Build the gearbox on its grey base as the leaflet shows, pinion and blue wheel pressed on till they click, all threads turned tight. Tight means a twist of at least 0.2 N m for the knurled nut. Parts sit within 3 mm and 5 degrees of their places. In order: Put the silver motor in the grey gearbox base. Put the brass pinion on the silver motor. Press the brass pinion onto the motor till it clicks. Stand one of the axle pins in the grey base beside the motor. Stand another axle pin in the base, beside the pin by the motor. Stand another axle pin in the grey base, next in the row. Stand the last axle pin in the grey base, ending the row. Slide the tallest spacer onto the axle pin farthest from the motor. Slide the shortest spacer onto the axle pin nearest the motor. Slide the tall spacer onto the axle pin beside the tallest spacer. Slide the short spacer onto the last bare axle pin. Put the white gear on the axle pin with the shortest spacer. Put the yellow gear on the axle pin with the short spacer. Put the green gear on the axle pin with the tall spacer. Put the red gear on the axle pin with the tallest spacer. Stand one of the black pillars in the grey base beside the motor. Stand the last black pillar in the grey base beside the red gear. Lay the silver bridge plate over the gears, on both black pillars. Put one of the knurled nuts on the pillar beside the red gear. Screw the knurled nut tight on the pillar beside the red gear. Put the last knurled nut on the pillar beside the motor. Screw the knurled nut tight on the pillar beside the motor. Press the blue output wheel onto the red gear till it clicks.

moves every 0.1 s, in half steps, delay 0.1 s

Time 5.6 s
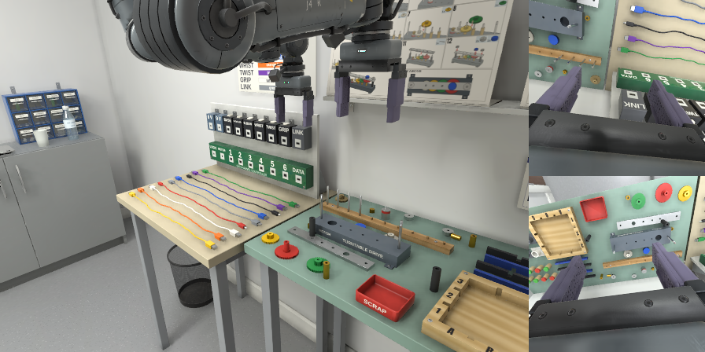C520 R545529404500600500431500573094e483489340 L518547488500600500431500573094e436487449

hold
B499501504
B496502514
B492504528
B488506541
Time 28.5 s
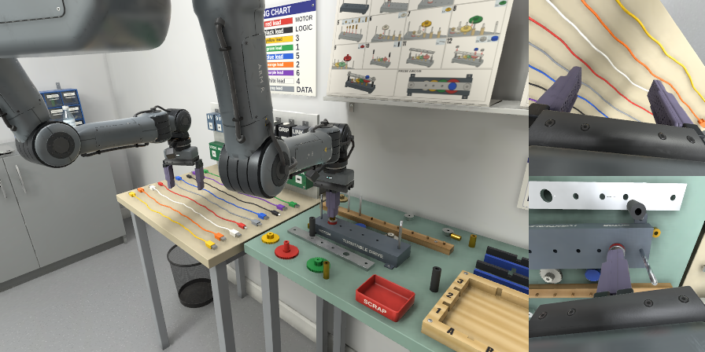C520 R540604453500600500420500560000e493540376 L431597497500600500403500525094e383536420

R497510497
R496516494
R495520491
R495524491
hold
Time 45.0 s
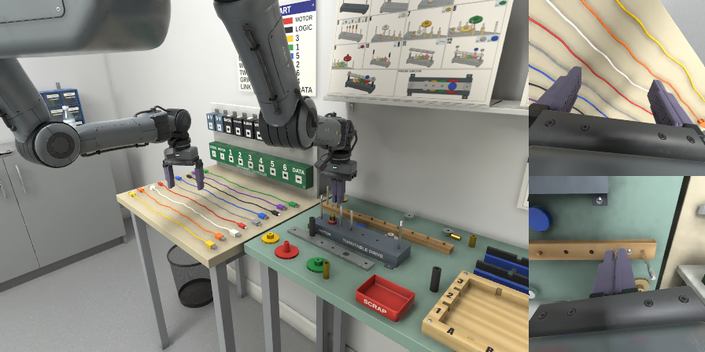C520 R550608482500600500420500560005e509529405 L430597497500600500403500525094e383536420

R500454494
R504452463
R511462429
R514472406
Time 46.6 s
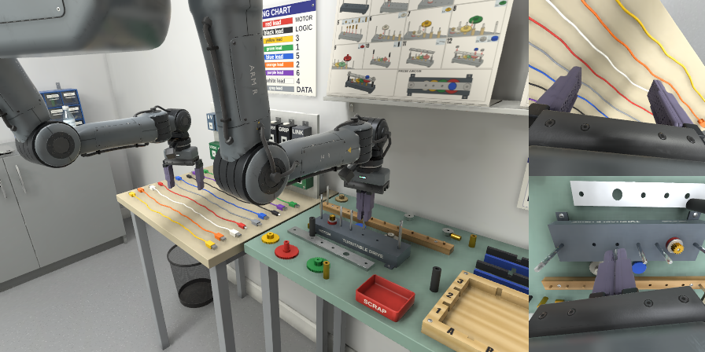C520 R557598435500600500420500560005e492540372 L430597497500600500403500525094e383536420

R498520499
R498518499
R500510500
R500508500
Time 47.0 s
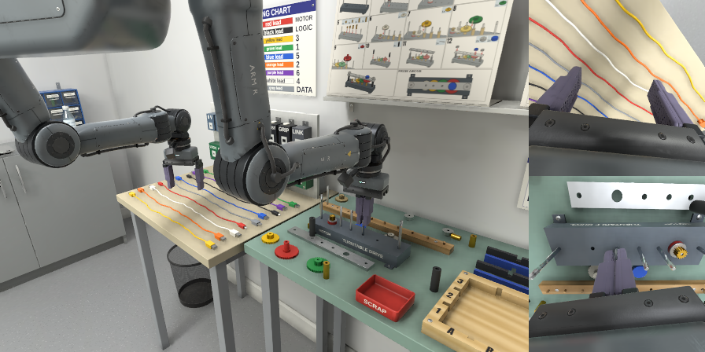C520 R556602435500600500420500560005e492540372 L430597497500600500403500525094e383536420

R500508500
R500508500
hold
hold
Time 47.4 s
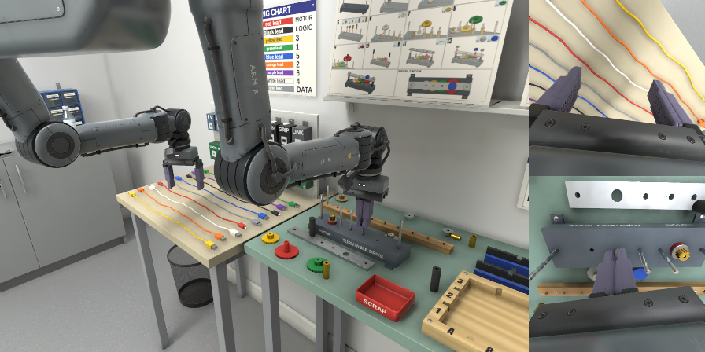C520 R556603435500600500420500560005e493540372 L430597497500600500403500525094e383536420

hold
R500510500
R500520500500500500510
R500514500
hold
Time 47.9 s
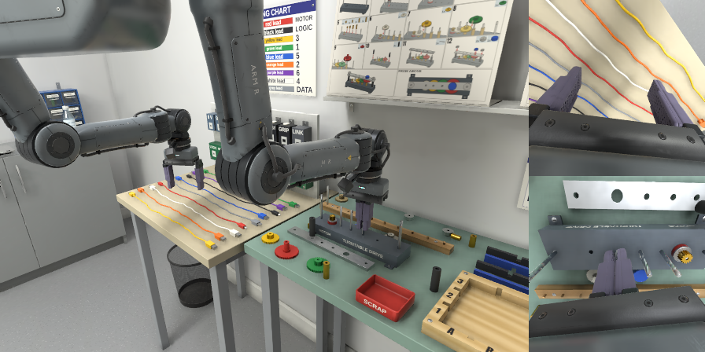C520 R557606435500600500420500560005e493540372 L430597497500600500403500525094e383536420

hold
R500494500
R498454499
R497418507500500500509
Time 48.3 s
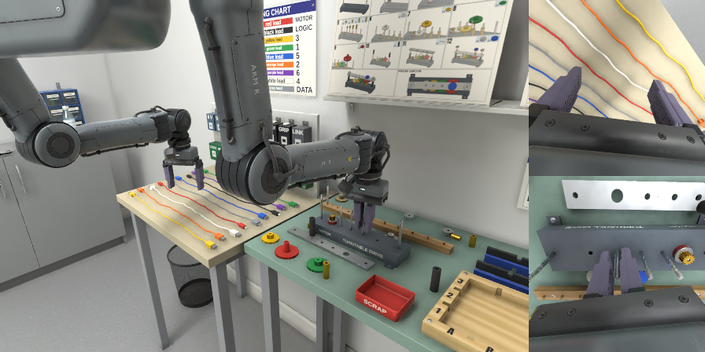C520 R557605435500600500420500560015e493540372 L430597497500600500403500525094e383536420

R487432542
R475466578
R468488597
R466498596
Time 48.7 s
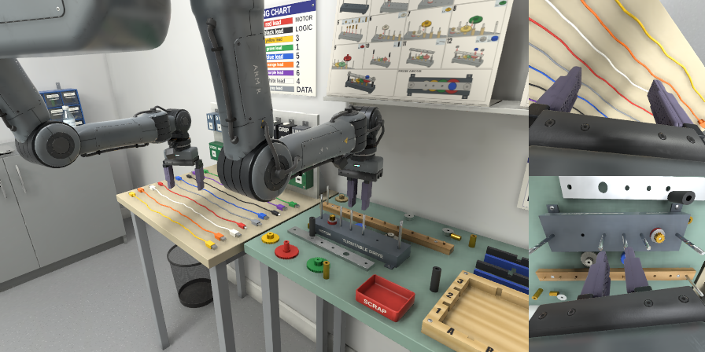C520 R554593444500600500420500560024e494540376 L431597497500600500403500525094e383536420

R467502594
R468504597
R468504597
R469504593
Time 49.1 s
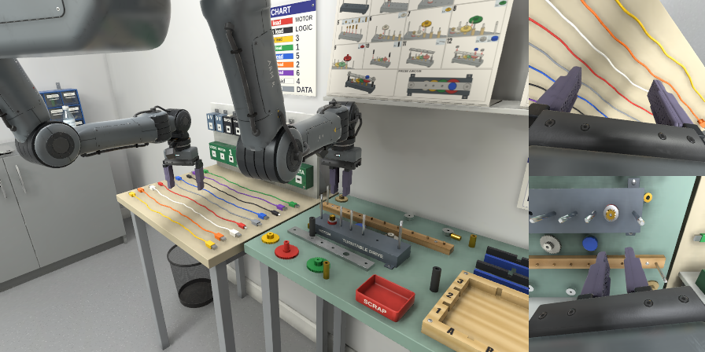C520 R546593468500600499420500560024e502536391 L430597497500600500403500525094e383536420

R472510581
R477514564
R486510535
R496504511
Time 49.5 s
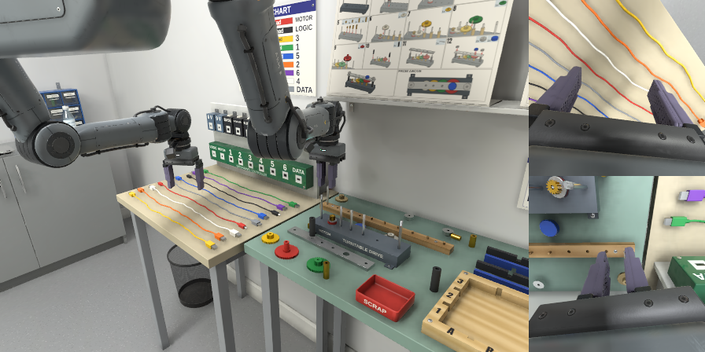C520 R541595483500600499420500560024e504532401 L430597497500600500403500525094e383536420

R500500500
hold
hold
hold
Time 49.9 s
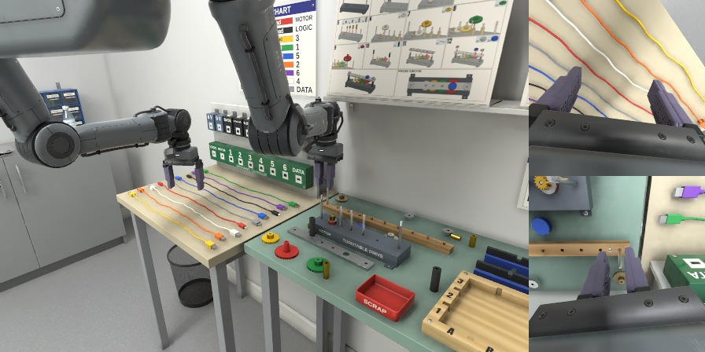C520 R540595485500600500420500560024e504532402 L430597497500600500403500525094e383536420

R508516512
R515532523
R516536524e521482528
R510536517e520484521
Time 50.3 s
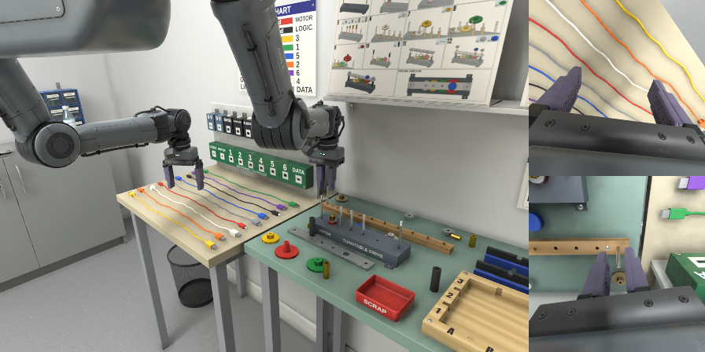C520 R542600488500600500420500560024e505530406 L430597497500600500403500525094e383537420

R506538507
R501534503
R500522500
R500512500
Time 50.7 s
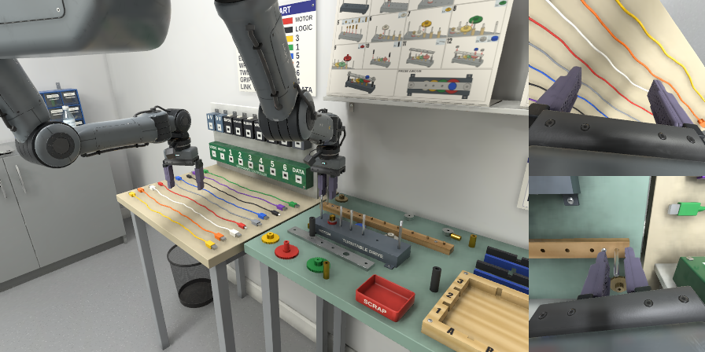C520 R543608490500600500420500560024e509527410 L430597497500600500403500525094e383537420

hold
hold
R500500500500500500476
R500500500
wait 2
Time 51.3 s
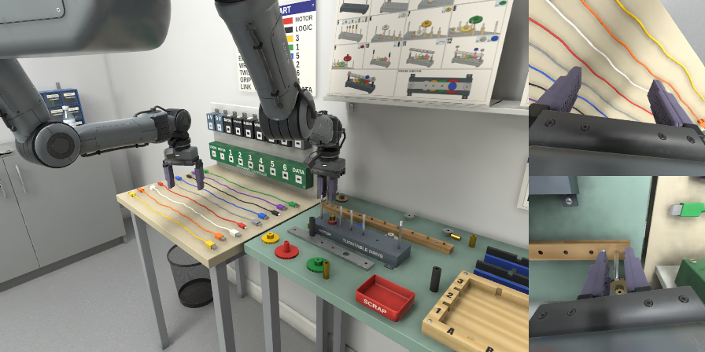C520 R543609490500600500420500560024e509526410 L430597497500600500403500525094e383537420

hold
hold
hold
hold
R500496500
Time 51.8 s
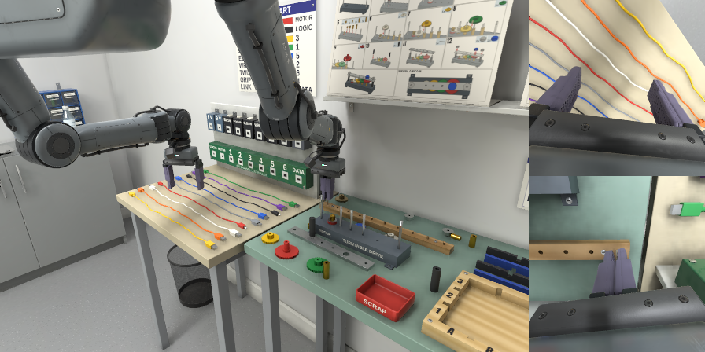C520 R543609490500600500420500560005e509526410 L430597497500600500403500525094e383537420

R500474500
R502454494
R512454464500504500500
R524466430500506500500
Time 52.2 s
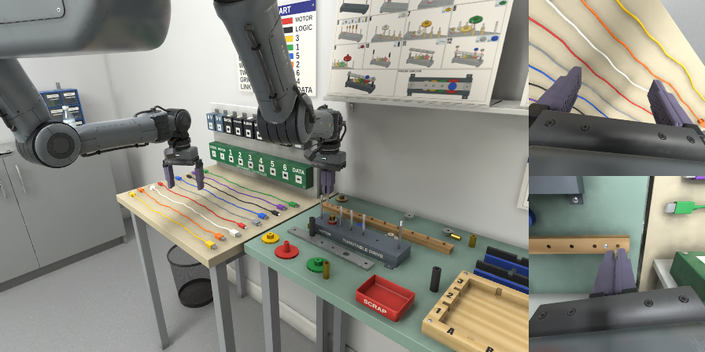C520 R544602489500600500420500560005e508528408 L430597497500600500403500525094e383537420

R529480410500508500500
R529484410500508500500
R530486415500506500500
R530488415498506499500
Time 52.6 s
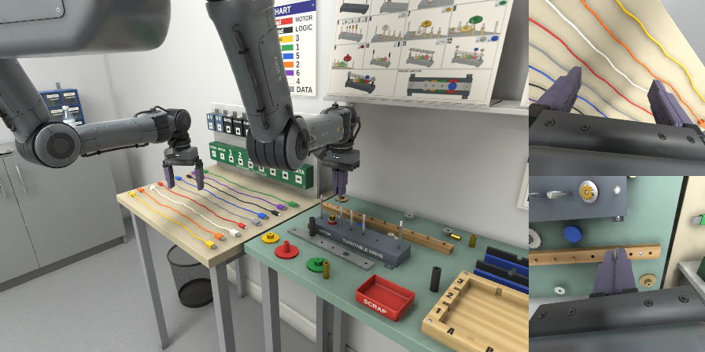C520 R550597470500600501423499564005e504535393 L430597497500600500403500525094e383537420

R528488414497508501500
R528488414499508502500
R530486415500506500500
R530488415498506499500
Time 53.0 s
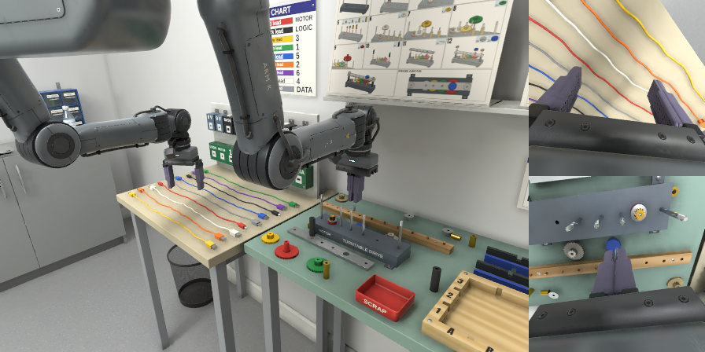C520 R556594451500600501427499568005e499539382 L430597497500600500403500525094e383537420

R530492415498508499500
R528502419500508500500
R522524433500506500500
R517542453
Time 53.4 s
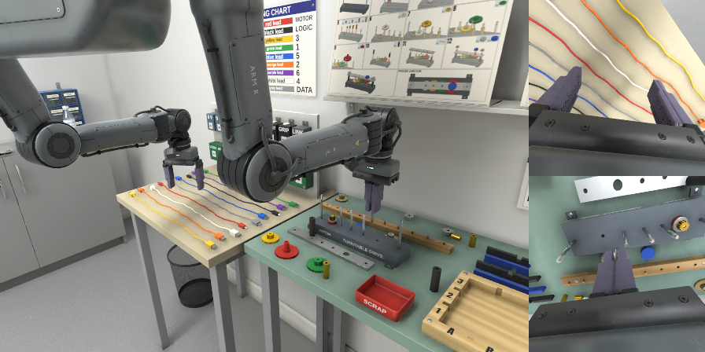C520 R562593433500600501431499572005e493540375 L430597497500600500403500525094e383537420

R508534475
hold
hold
hold
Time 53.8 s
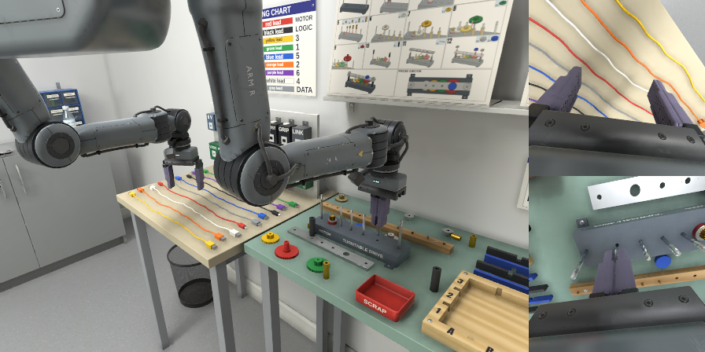C520 R563599428500600501431500572005e492540372 L430597497500600500403500525094e383537420

R500510500
R500518500
R500516500
R500510500
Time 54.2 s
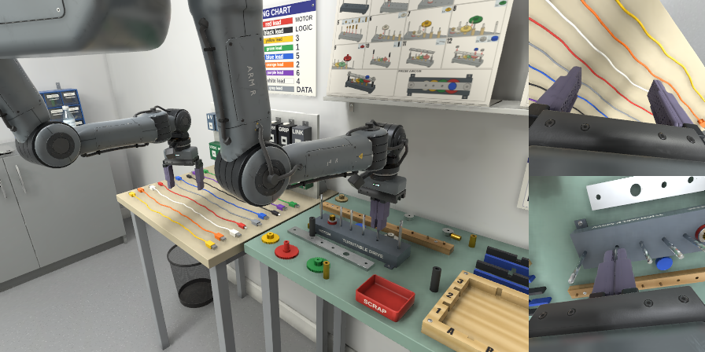C520 R563601428500600501431500573005e493540372 L430597497500600500403500525094e383537420

R500508500
R500508500
R500506500
hold
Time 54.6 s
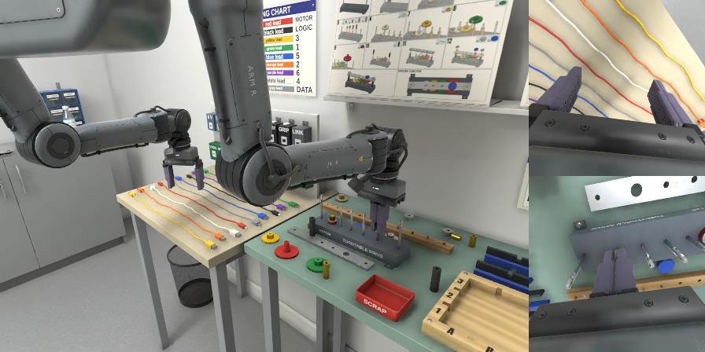C520 R563603428500600501431500573005e493540371 L430597497500600500403500525094e383537420

hold
R500512500
R500520500500502500510
R500514500
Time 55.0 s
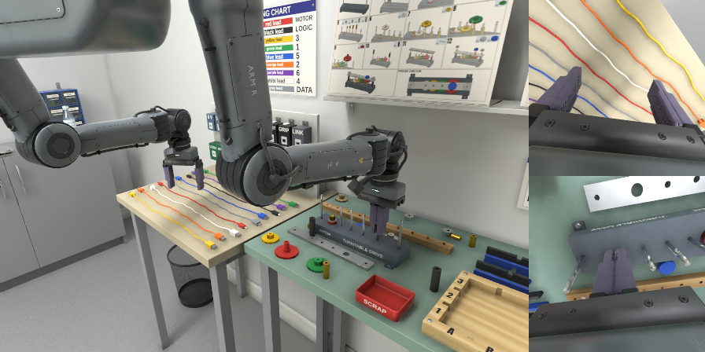C520 R563606428500600501432500573005e493540371 L430597497500600500403500525094e383537420

R500504500500500500500
hold
R500492500
R500454500
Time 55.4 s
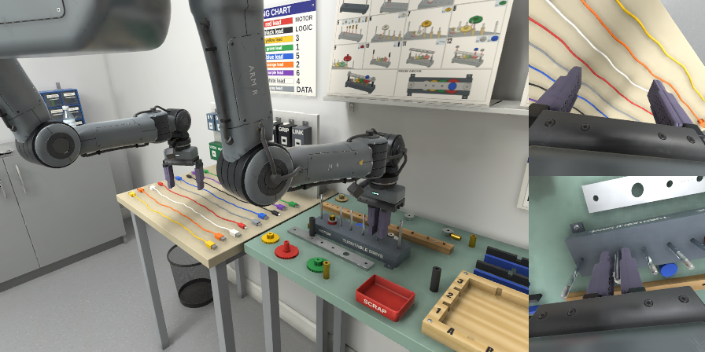C520 R563605428500600500432500573015e493540371 L430597497500600500403500525094e383537420

R494420498501502498517
R465438480504510495500
R433478456507518492500
R415508443509522488500
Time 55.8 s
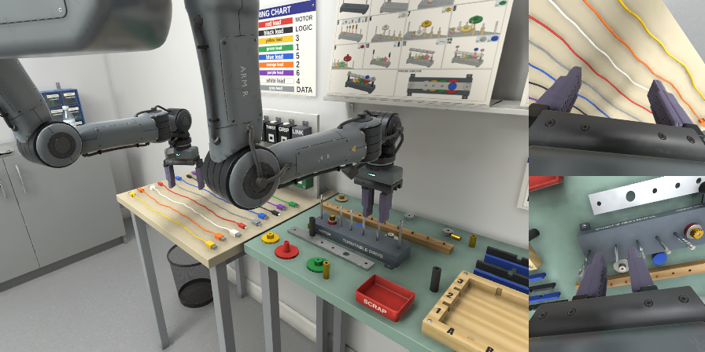C520 R559593425503600503435500576032e488540369 L431597497500600500403500525094e383537420

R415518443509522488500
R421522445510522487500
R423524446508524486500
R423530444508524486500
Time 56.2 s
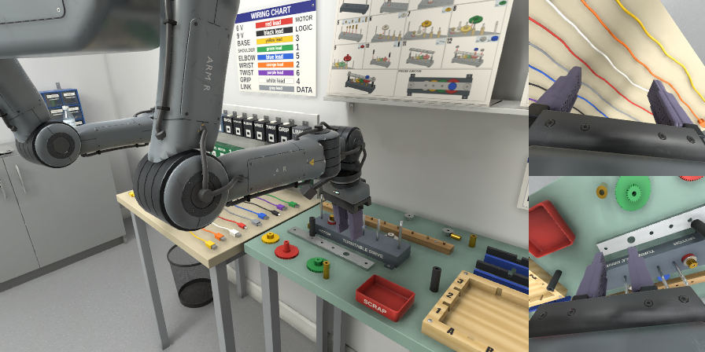C520 R540597413514599508450500586032e471536347 L430597497500600500403500525094e383537420

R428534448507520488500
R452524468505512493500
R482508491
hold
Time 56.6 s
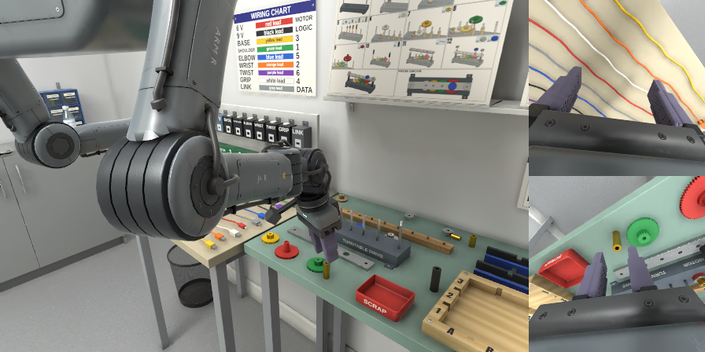C520 R528603404523597510461500592032e475526322 L430597496500600500403500525094e383537420

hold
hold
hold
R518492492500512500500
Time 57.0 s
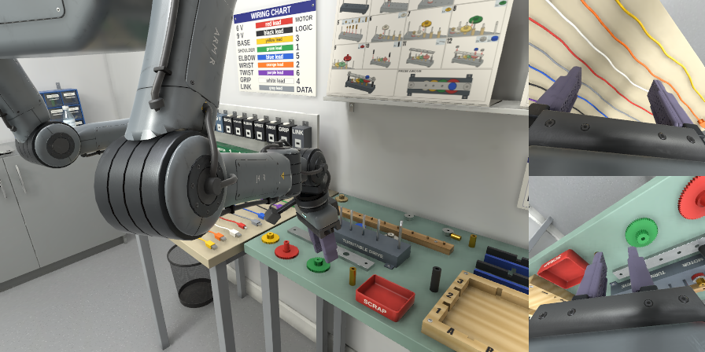C520 R528603404522597510461500592032e475525322 L430597497500600500403500525094e383537420

R535486484500526500500
R540490481500530500500
R540498481500530500500
R540506481500530500500
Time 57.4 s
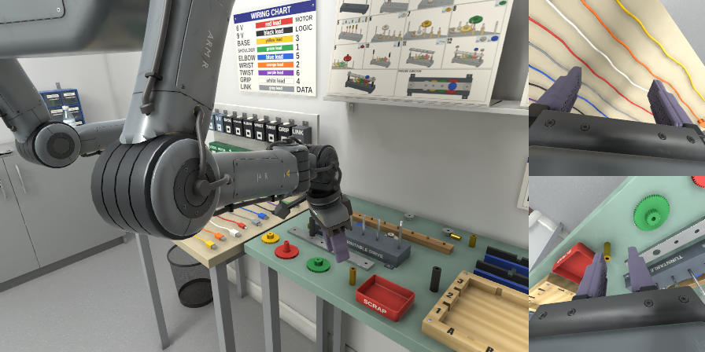C520 R535601401524597506478500598032e472527325 L430597497500600500403500525094e383537420

R535514482500528500500
R522510487500518500500
hold
hold
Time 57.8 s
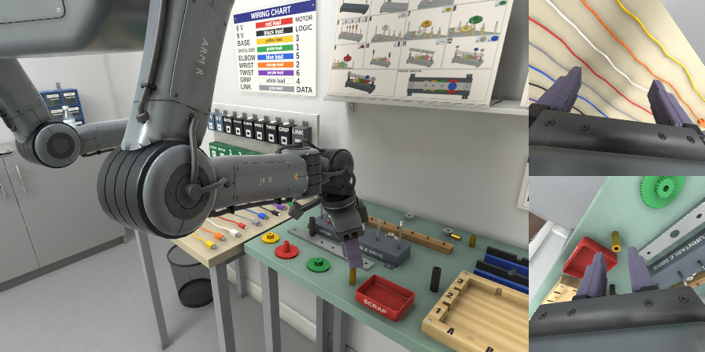C520 R541603398524597502495499600032e470529330 L430597497500600500403500525094e383537420

hold
R499518502
R499534502498500499500e512504503
R499536502e511504504
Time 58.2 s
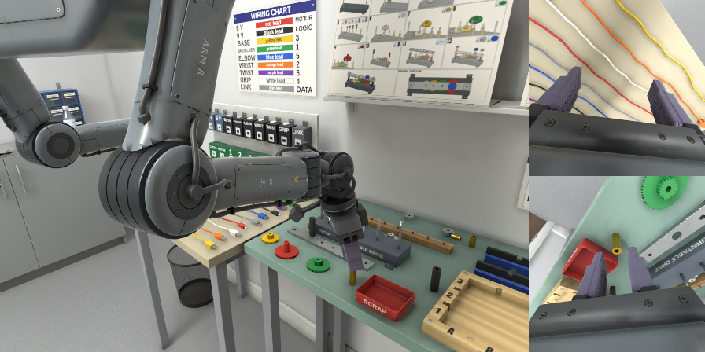C520 R541605398524597502495500600032e470529330 L430597497500600500403500525094e383537420

R502530501e501504507
R500520500e497504507
R498510499e499502504
Re499500502
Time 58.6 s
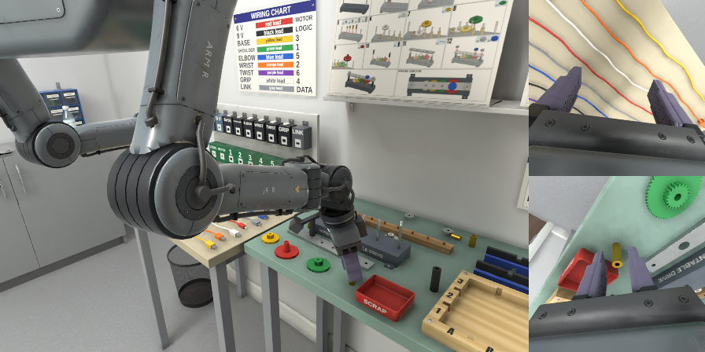C520 R541611398524597501495500600032e472530332 L430597497500600500403500525094e383537420

hold
hold
R500500500500500500468
hold
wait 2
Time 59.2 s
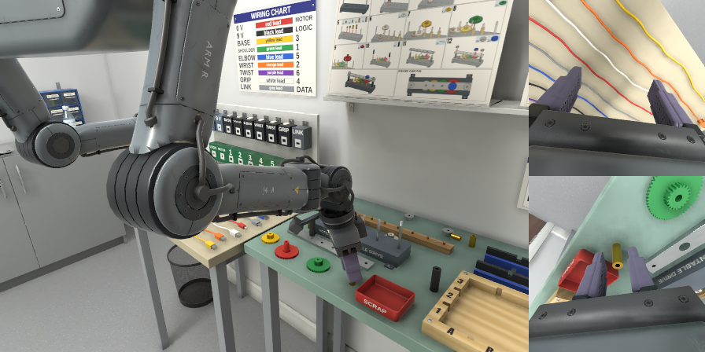C520 R541611398524597501495500600028e472530332 L430597497500600500403500525094e383537420

hold
hold
hold
R500490500
R504476506500498500500
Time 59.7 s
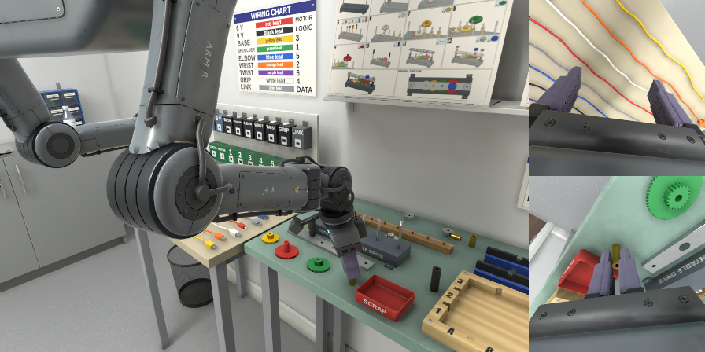C520 R541611398524597501495500600013e472530332 L430597497500600500403500525094e383537420

R521456528500490500500
R539442552500482500500
R552438570500478500500
R555442573500476500500
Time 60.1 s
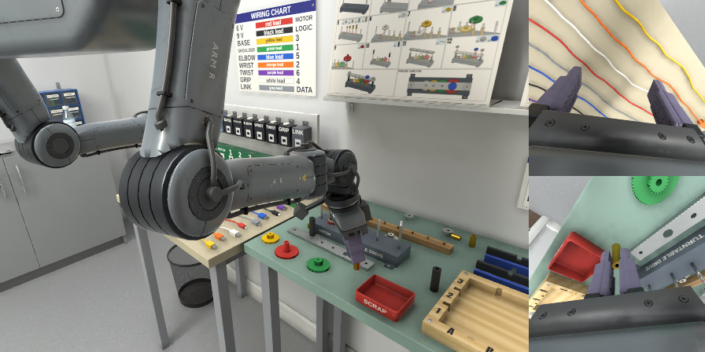C520 R545602404524597503487500599013e476532333 L430597497500600500403500525094e383537420

R555444573500476500500
R553446573500476500500
R552454570500478500500
R545468561500480500500
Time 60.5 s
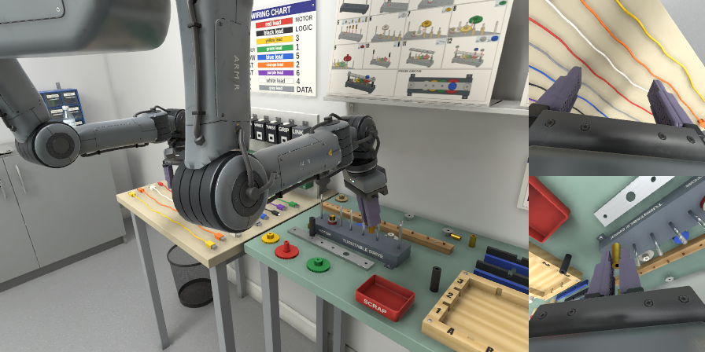C520 R557590420523597507469500595013e485538347 L430597497500600500403500525094e383537420

R526484536
R508494512
hold
hold
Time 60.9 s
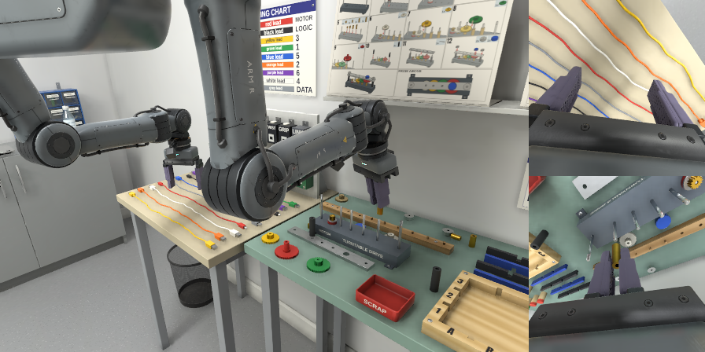C520 R563585428522597509461500592013e490540356 L430597497500600500403500525094e383537420

R500510500
R500520500
R498518499500498500500
R498510499
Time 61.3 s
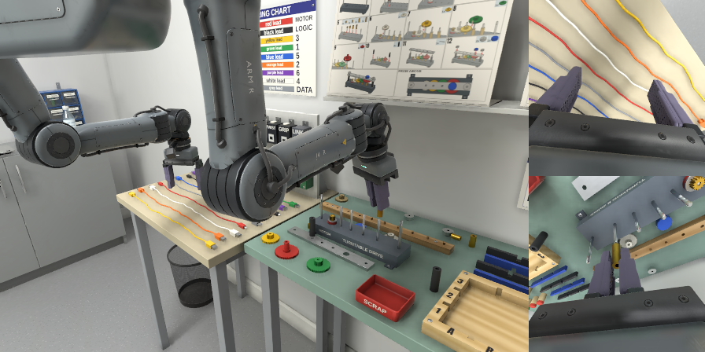C520 R564587428523597509461500592013e490540356 L430597497500600500403500525094e383537420

R500508500
R500510500
hold
hold
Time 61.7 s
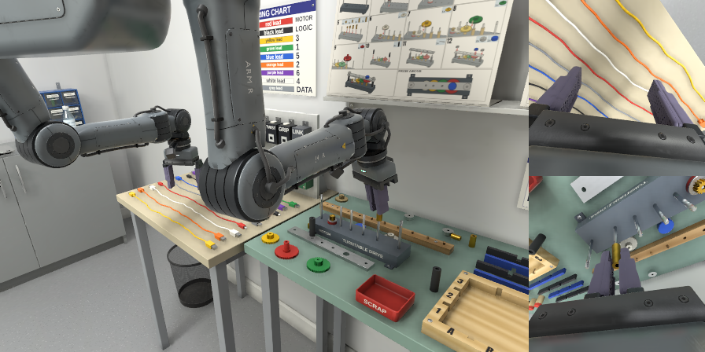C520 R563590428522597509460500592013e490540356 L430597497500600500403500525094e383537420

hold
R500524500
R500550500
R500558500
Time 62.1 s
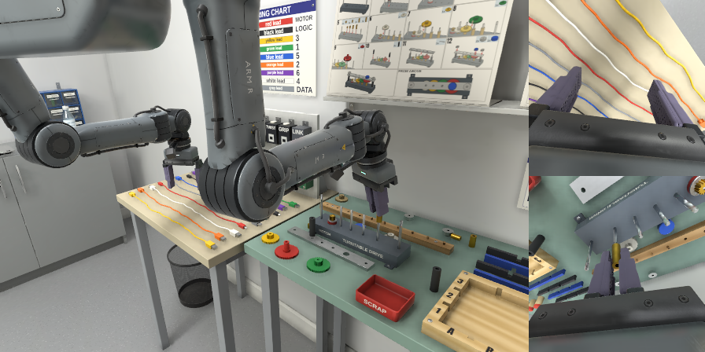C520 R563594428522597509460501592013e490540357 L431597497500600500403500525094e383537420

R500552500
R500534500
R500516500500500500510
R500504500500500500509
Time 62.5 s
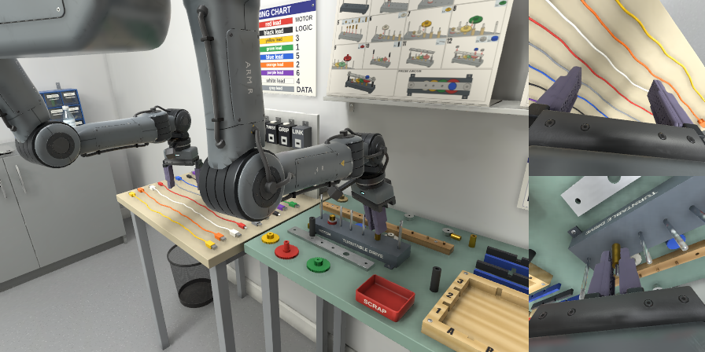C520 R563603428522597509460501592013e490540357 L430597497500600500403500525094e383537420

hold
hold
R500494500
R500464500
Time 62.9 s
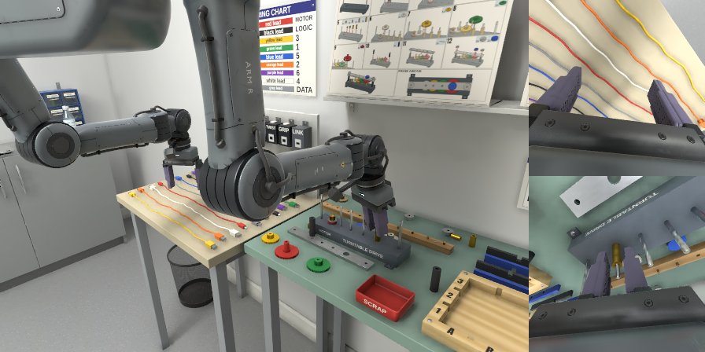C520 R563604428522597509460501592023e490540357 L430597497500600500403500525094e383537420

R497434501500498500510
R487440510499486502500
R473466519498472506500
R456488530494456509500
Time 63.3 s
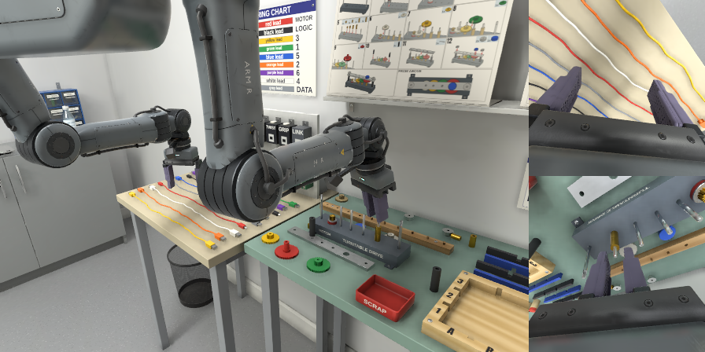C520 R561592429521597511453500588022e487540358 L431597497500600500403500525094e383537420

R445498536494444509500
R442502537493440508500
R442502537490440509500
R444502538491438507500
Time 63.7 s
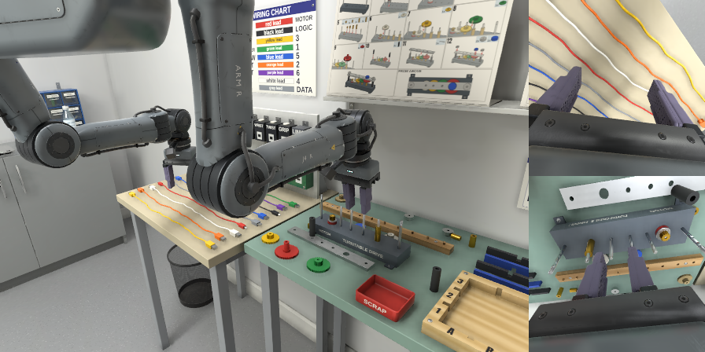C520 R551592436511599512425500566032e484540363 L430597497500600500403500525094e383537420

R442502537490438504500
R441504535488440504500
R445504534488440504500
R445506534490440504500
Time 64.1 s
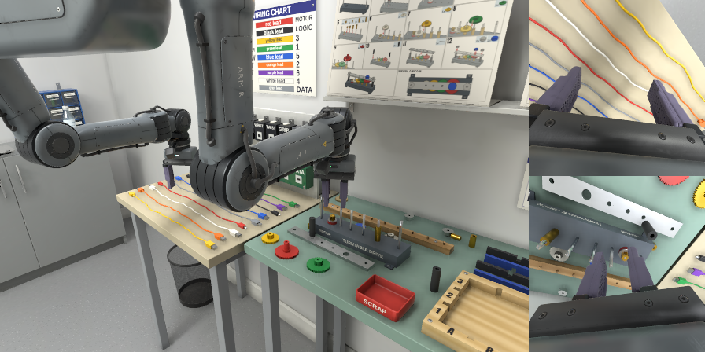C520 R538592444503600507403501525032e484540368 L430597497500600500403500525094e383537420

R445512534488440502500
R445518534487440499500
R450524534488442497500
R461534534491444496500
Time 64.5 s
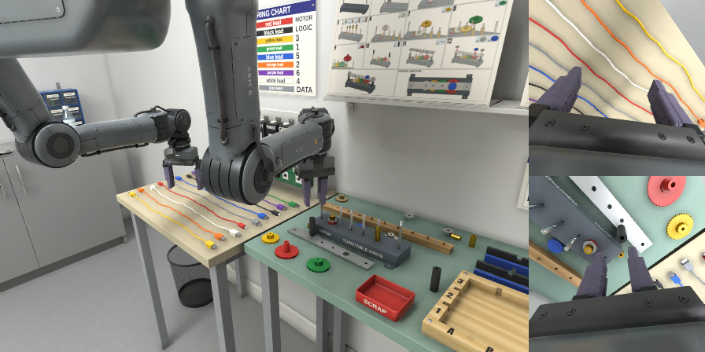C520 R525596453501600497404500473032e490540374 L430597497500600500403500525094e383537420

R478546534493446497500
R505552536493448497500
R525552534493454495500
R524532520497474497500
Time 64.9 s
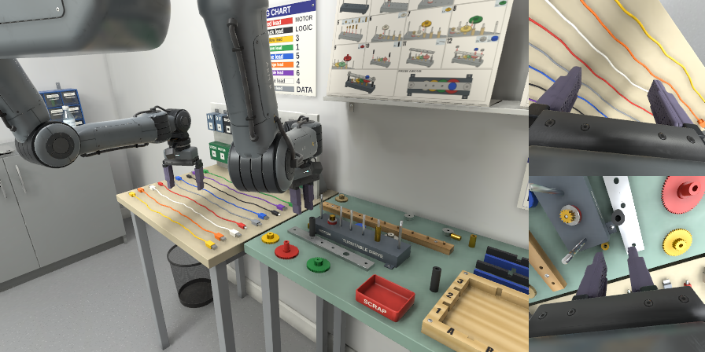C520 R522605460506599492420500440032e499539379 L430597497500600500403500525094e383537420

hold
hold
hold
R501520498
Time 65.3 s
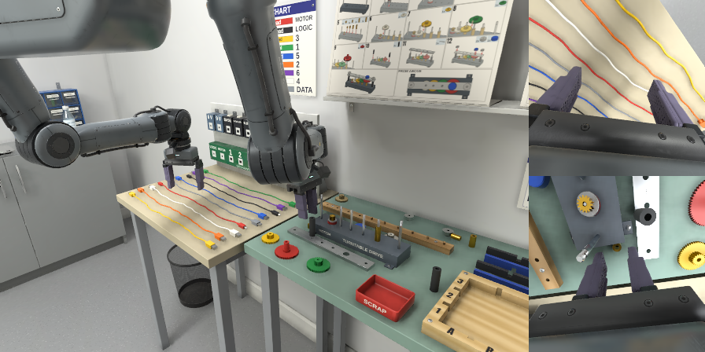C520 R524609462509599491427500431032e504538382 L430597497500600500403500525094e383537420

R501538498
R501536498
R500524500
R500516500
